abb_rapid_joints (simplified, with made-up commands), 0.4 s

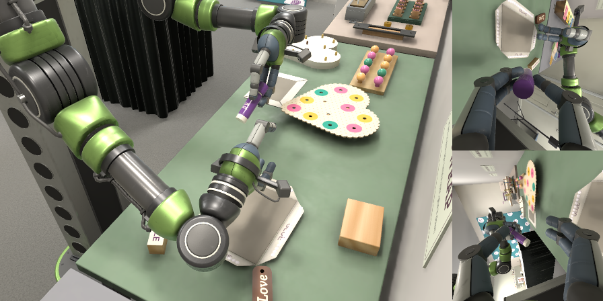R joints 19 17 53 109 -109 75, 535 -133 150, 11 95 -28, -2 -28 -96, 59, tips 0 -39 145, 12 38 147, -12 37 147. L joints 0 3 87 94 -94 90, 469 -1 170, -5 -81 -58, -6 -58 81, 15, tips 0 16 145, 12 -14 146, -12 -18 147. Torso joints 747. Base. Camera 673 -654 601, -30 70 -65, 93 36 -3
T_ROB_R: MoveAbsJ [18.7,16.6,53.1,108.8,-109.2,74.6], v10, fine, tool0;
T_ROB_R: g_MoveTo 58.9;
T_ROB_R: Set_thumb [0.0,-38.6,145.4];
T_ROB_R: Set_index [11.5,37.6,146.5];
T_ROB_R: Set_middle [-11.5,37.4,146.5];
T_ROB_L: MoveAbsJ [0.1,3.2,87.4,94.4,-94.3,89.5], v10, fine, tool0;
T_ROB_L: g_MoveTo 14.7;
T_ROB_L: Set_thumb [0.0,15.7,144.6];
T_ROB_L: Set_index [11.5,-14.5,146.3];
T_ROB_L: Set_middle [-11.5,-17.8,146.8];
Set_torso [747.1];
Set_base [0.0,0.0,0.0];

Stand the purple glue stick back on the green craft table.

T_ROB_R: MoveAbsJ [18.9,19.0,56.3,92.3,-111.4,63.0], v200, fine, tool0;
T_ROB_R: g_MoveTo 59.3;
T_ROB_R: Set_thumb [0.0,-38.4,145.3];
T_ROB_R: Set_index [11.5,38.0,146.6];
T_ROB_R: Set_middle [-11.5,37.7,146.5];
T_ROB_L: MoveAbsJ [-3.7,0.6,96.6,79.5,-101.2,84.9], v150, fine, tool0;
T_ROB_L: g_MoveTo 0.3;
T_ROB_L: Set_thumb [0.0,6.6,141.6];
T_ROB_L: Set_index [11.5,-8.5,144.1];
T_ROB_L: Set_middle [-11.5,-7.5,143.1];
Set_base [0.1,0.0,0.0];
